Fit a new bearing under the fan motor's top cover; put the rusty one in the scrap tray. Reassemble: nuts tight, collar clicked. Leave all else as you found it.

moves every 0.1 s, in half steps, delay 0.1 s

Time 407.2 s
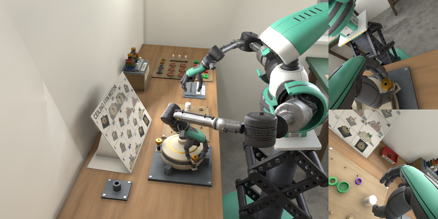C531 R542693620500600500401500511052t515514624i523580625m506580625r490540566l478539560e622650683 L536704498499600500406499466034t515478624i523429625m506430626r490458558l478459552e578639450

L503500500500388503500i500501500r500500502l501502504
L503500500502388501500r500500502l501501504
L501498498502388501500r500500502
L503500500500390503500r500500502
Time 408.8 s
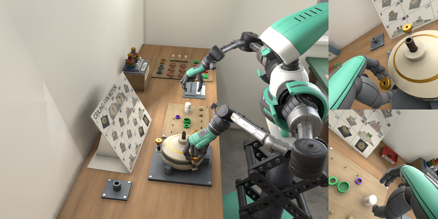C531 R542693620500600500401500511052t515514624i523580625m506580625r490540566l478539560e622650683 L537704498501600501595499531034t515478624i523429625m506429626r490459565l479461559e605648432

L499502502498388499500
L499498502498388499500e406466578
L500500500498388499500
Re500498500 L503500500500388497500e442478563
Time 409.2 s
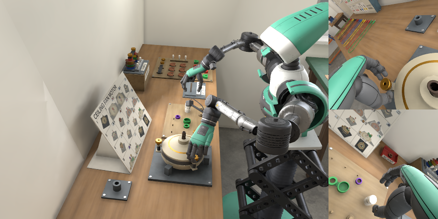C531 R542693620500600500401500511052t515514624i523580625m506580625r490540566l478539560e622651683 L536704498499600502542499591034t515478624i523429625m506429626r490459565l479461559e582638446

L504500501500392497500e459466555
L503496500498428499500
L500498500498472499500
hold
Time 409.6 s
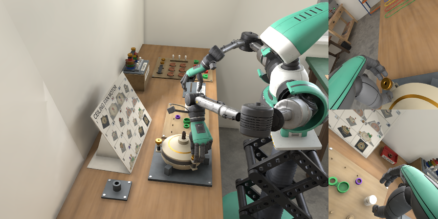C531 R542693620500600500401500511052t515514624i523580625m506580625r490540566l478539560e622650683 L536704498499600500472499596034t515478624i523429625m506429626r490459565l479461559e573633456

hold
Lt500498500i500502500m500503499
L500500500501502498500t500495500i500505500m500506499
hold
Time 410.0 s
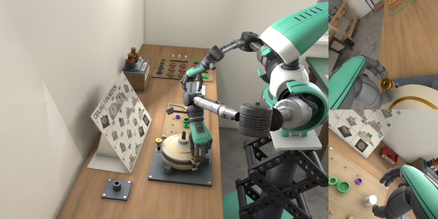C531 R542693620500600500401500511052t515514624i523580625m506580625r490540566l478539560e622650683 L536704498500600500470500595032t516477624i523430625m506431625r490459565l479461559e573633457

L500498500500504500500t499496500i500505500m500505500
L500498500500506500500t499496500i500505500m500504500
L500500500500516500500t500496500i500505500m500499500e503494500
L501500498500554500500t500498499i500502499m500501499
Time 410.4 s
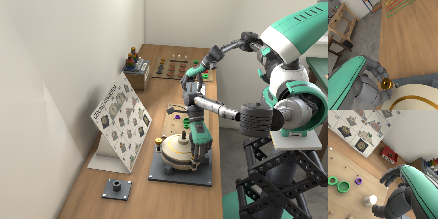C531 R542693620500600500401500511052t515514624i523580625m506580625r490540566l478539560e622650683 L536704498500600501474499596022t515473625i524435626m506435625r490459565l479461559e573633456

L503500500500594500500t501491497i499504498m500505498r500500499l500500499e535492464
L504500498498612499500t501484495i499508497m500508497r500500497l500500497
L503498497498616499500t501483495i499510497m500508497l501500497
L501498498500616500500r500500497
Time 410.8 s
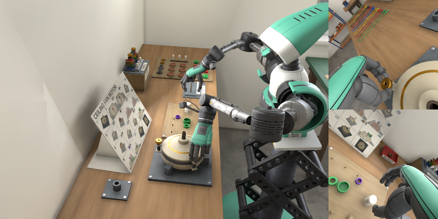C531 R542693620500600500401500511052t515514624i523580625m506580625r490540566l478539560e622651683 L537705498501600500541499591019t516470624i524435625m506437624r490459563l479461557e580632450

L502498501500616500500r500500497l501499498e606572417
L500498500500614500500l501500498
L501498498500612500500i498510497m500508497r500500497l500500498
L500498500500606500500l500500498
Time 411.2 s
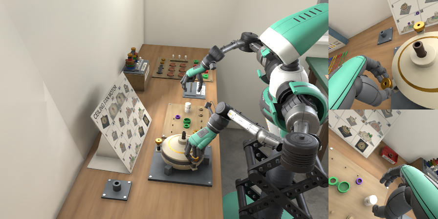C531 R542693620500600500401500511052t515514624i523580625m506580625r490540566l478539560e622651683 L537705497501600500596499529019t515470624i524435625m506437624r490459560l479461555e601645434

L500500500501602498500r500499497l500500498e579538480
L500500500501598498500
L500500500503594500500l500499499
L500500500501594498500r499499498l500499499
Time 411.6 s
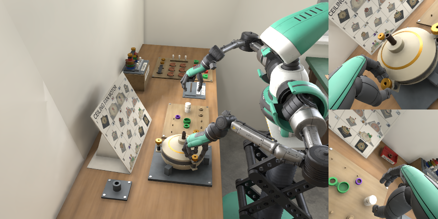C531 R542693620500600500401500511052t515514624i523580625m506580625r490540566l478539560e622650683 L536705497501600499590499456019t515470624i523435625m506437625r491459557l479461553e618654429

L500500500501596498500
L500500500500598500500
L500500500500604500500r500499499l500499499
L502500501500612497500
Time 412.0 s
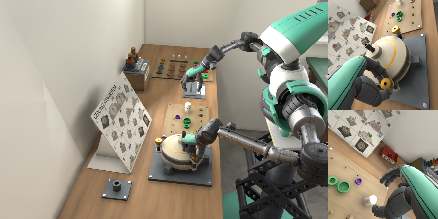C531 R542693620500600500401500511052t515514624i523580625m506580625r490540566l478539560e622650683 L536704497500600499539499408019t515470624i523435625m506437625r490458556l479460552e614652430

L500500503500616497500e404458534
L500500503501618498500
L500500503501618498500e404468555
L500500503500618500500
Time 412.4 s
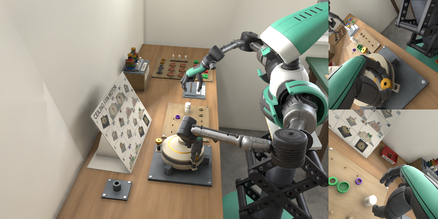C531 R542693620500600500401500511052t515514624i523580625m506580625r490540566l478539560e622650683 L536705498500600500456500410019t515471624i523436625m506437624r490457556l478459551e595644437

L502500501500618500500e422478562
L502500501498618499500
L502500501498616499500e445476559
L502500501497616500500
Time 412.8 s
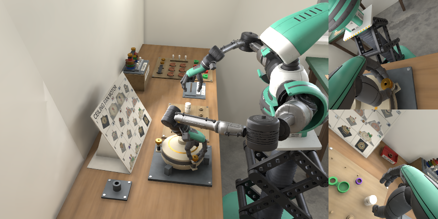C531 R542693620500600500401500511052t515514624i523580625m506580625r490540566l478539560e622650683 L536705498500600501403500477019t516471624i523436625m506438624r490457556l478459551e578640449

L502498501499618502500e472478539
L500498500498618499500
L500498500497588500500
L500498500499540502500
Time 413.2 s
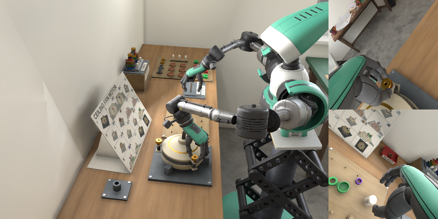C531 R542693620500600500401500511052t515514624i523580625m506580625r490540566l478539560e622650683 L536705498501600501418500557019t516471624i523435625m506438624r490457556l478459551e571636458

hold
hold
Lt499486496i499508498m499505498l500499500
Lt498489497i500506499m500504499
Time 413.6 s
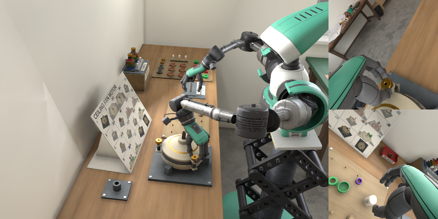C531 R542693620500600500401500511052t515514624i523580625m506580625r490540566l478539560e622650683 L536705498500600501424500564019t516471624i523435625m506437624r490457556l478459551e571636458

Lm500504499
Li499507498
L500498500t500489497
hold
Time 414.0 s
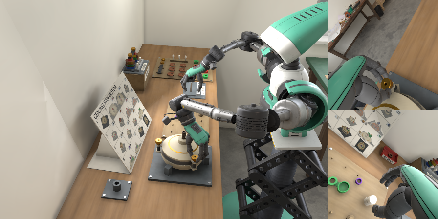C531 R542693620500600500401500511052t515514624i523580625m506580625r490540566l478539560e622650683 L536705498500600501423500564019t515471624i524435625m506437625r490457555l478458551e571636458

hold
L499498502500492500500t500492498i499505499m500504499
L499498502500480500500t500498500i500501500m500501500
L500498500500464500500t500501500i500499500m500499500e503498497
L500498500499446502500t500501500i500499500
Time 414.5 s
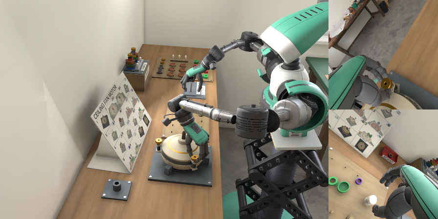C531 R542693620500600500401500511052t515514624i523580625m506580625r490540566l478539560e622650683 L536705498500600500417500556021t514471624i524435626m506436626r490457555l478458551e571636458

L498500499500422503500t501502500i500498500m500498500
L500502497502400501500t501502500i500497500m500498500e520514470
L501500496502390501500t501505500i500495500m500494500r500501502l500501501
L501500498502390501500m500495499r500501504l500501503e540512453
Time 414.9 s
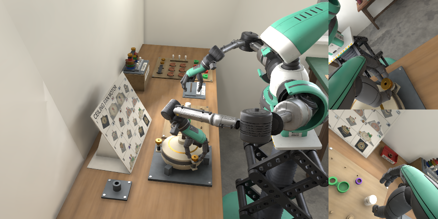C531 R542694620500600500401500511052t515514624i523580625m506580625r490540566l478539560e622650683 L536705498499600500400499496026t515474624i524432626m506433626r490457556l478458551e573637455

L501498498502390501500r500502507l500501504
L503500500502388501500m500499500l501502506e567514439
L503498500502388501500r500500503
L503498500502388501500r500500502l501500502
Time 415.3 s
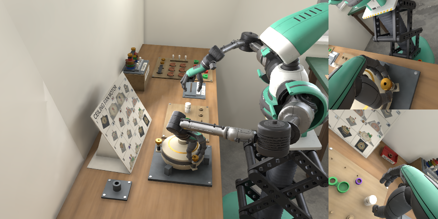C531 R542693620500600500401500511052t515514624i523580625m506580625r490540566l478539560e622650683 L536704498499600499435499424034t515478624i524428626m506428625r490459562l478460556e585640444

L503500500500388503500r500500502l500500502
L503500500500390503500r500500502
L502500501500392503500r500500502
L502498501500392503500l501500501
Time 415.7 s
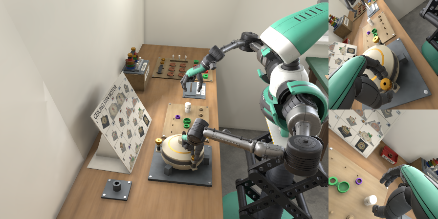C531 R542693620500600500401500511052t515514624i523580625m506580625r490540566l478539560e622650683 L536705497500600499513499401034t515478624i524428626m506428625r490459565l478461559e604647433

L502498501500398503500
L502498501500404503500
L500500503502406501500e528516498
L500498503502406501500
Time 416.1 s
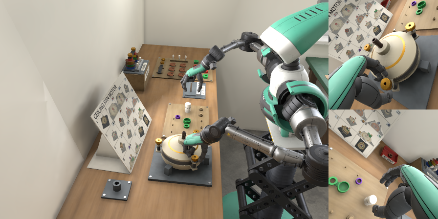C531 R542693620500600500401500511052t515514624i523580625m506580625r490540566l478539560e622650683 L536704497500600499577499436034t515478624i524428626m506428625r490459566l479461560e618654429

L500498503499406502500
L499498502499402502500
L499498502500398503500e419462516
L499500502500394500500e395446532
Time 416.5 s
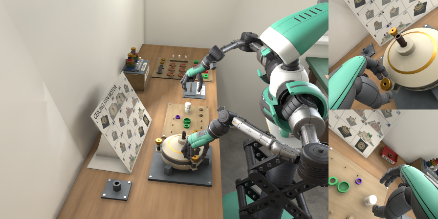C531 R542693620500600500401500511052t515514624i523580625m506580625r490540566l478539560e622651683 L536704498501600500600499502034t515478624i524428626m506428625r490459566l479460560e615652430

L498500499500390500500e378436549
L498502499497388500500
Re500498500 L497500500497388500500e389454574
L499500502498388499500
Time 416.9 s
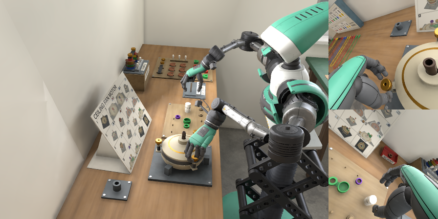C531 R542693620500600500401500511052t515514624i523580625m506580625r490540566l478539560e622650683 L536705498500600501568499574034t515478624i524428626m506428625r490459566l479460560e592641439

L500498500498386499500e424482569
Re500496500 L503500500500386497500e442476563
Re500506500 L503498500500392497500e461464556
L502498501498430499500
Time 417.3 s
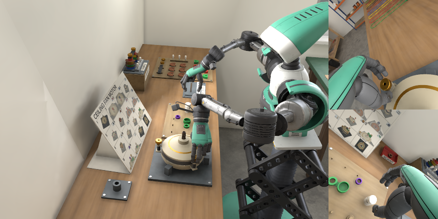C531 R542693620500600500401500511052t515514624i523580625m506580625r490540566l478539560e622649683 L536705498499600501491499600034t515478624i524428626m506428625r490459566l479460560e576636453

L502496501498472499500
hold
hold
L500500500
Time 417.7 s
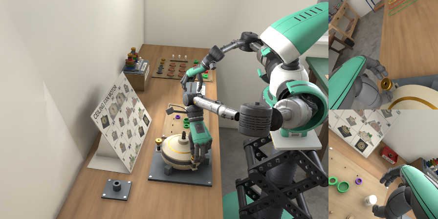C531 R542693620500600500401500511052t515514624i523580625m506580625r490540566l478539560e622650683 L536704498500600500469500595034t515478624i524428626m506428625r490459566l479460560e573633457

hold
Lt500496500i500506500m500505500
L502500501500502500500
Li500507500m500505500
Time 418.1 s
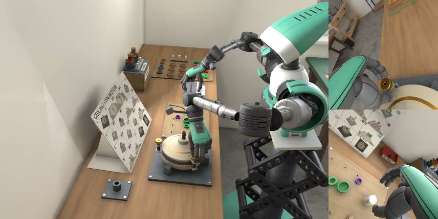C531 R542693620500600500401500511052t515514624i523580625m506580625r490540566l478539560e622650683 L536704498500600500469500595029t515476624i524431626m506431625r490459566l479460560e573633457

L501500498500504500500t500497501i500507500m500505500
Lt500497500i500502499m500505500
L500500500500506500500t500496500m500506500
L502500501500530500500t500496499i499505499m500502499
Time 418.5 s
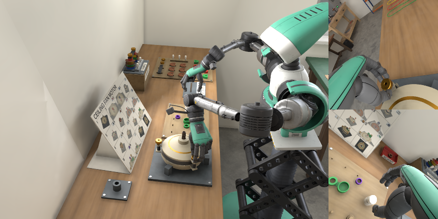C531 R542693620500600500401500511052t515514624i523580625m506580625r490540566l478539560e622650683 L536704498500600500472500596022t515473625i524436626m507436626r490459566l479460560e573633457

L502500501500572500500t500490497i499509498m500504497r500500498l500500498e523492475
L501500498501602498500t501484495i498512497m499507496r500500497
L501500498500614497500t501482494i498513496m499508496l500500497e558500444
L501500498498618499500r500500497
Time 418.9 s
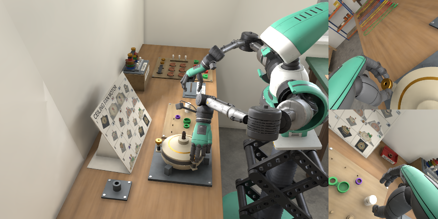C531 R542693620500600500401500511052t515514624i523580625m506580625r490540566l478539560e622650683 L537705498501600501528499596019t515471624i524437626m506437625r490459564l479460558e578633451

L502500501500620500500m500507498r500500497l501499498e598562415
L502498501500616500500t502483495l501499498
L501498498500614500500m500508497r500500497l501499498
L502500501500612500500
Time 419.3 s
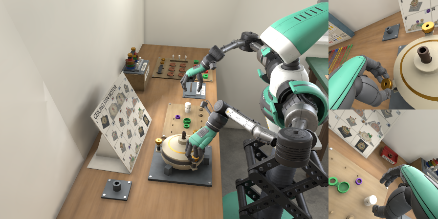C531 R542693620500600500401500511052t515514624i523580625m506580625r490540566l478539560e622650683 L536705497501600500591499541018t515471624i525437626m506437625r490459561l479460555e597642436

L502500501500606500500r500499497l500500498
L500500500501600498500
L500500500501596498500m500507497r500499498l500500498
L500500500503596500500
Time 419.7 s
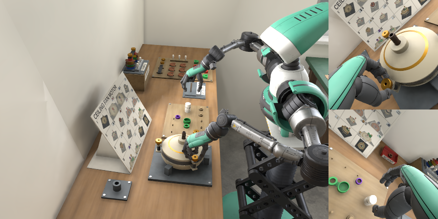C531 R542693620500600500401500511052t515514624i523580625m506580625r490540566l478539560e622650683 L536705497501600499594499465018t515471624i525437626m506438625r490459558l479459553e617653429

L500502500501596498500
L500502500501596498500r499499499l500499499
L500502500501598498500
L500502500501606498500
